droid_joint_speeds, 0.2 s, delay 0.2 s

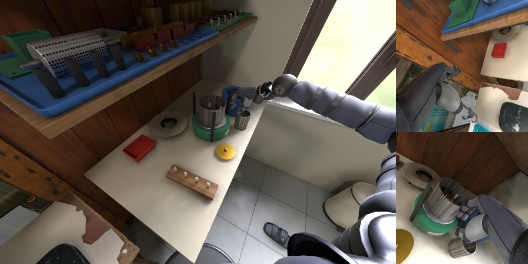R joints 79 69 -79 98 83 -41 4, 611 -317 196, 21 10 -97, 87 43 23, 22, tips 15 28 124, 24 65 125, 6 65 125, -10 40 66, -21 40 60. L joints 125 94 -63 124 105 -110 33, 300 399 432, 0 0 -100, -100 0 0, 96, tips 15 12 123, 21 -106 124, 4 -106 125, -13 -107 122, -28 -104 102. Torso joints 680. Base. Head -13 46. Camera 129 -19 593, 68 -16 -72, -23 -97 0

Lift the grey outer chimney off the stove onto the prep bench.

[-0.01, -0.18, 0.05, 0.10, -0.55, 0.05, 0.62, 0.78, 0.000, 0.000, 0.000, 0.000, 0.000, 0.000, 0.000, 0.000, 0.000, 0.000, 0.000, 0.000, -0.001, -0.006, 0.000, 0.00, 0.00, 0.00, 0.00, 0.00, 0.00, 0.00, 0.00, 0.000, 0.000, 0.000, 0.000, 0.000, 0.000, 0.000, 0.000, 0.000, 0.000, 0.000, 0.000, 0.000, 0.000, 0.000, 0.001, 0.000, 0.000, 0.00, 0.00, 0.00]
